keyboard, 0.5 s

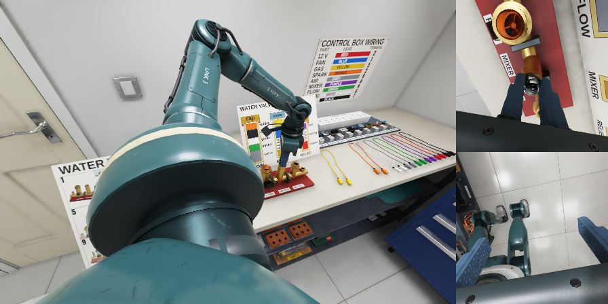R 355 166 -259, 0 100 0, 33 0 -95, 110. L 209 406 458, 0 100 -1, 22 1 98, 18. Base. Head 71 38. Camera 533, 0 62 79, 100 0 0

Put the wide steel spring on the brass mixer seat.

L> z10
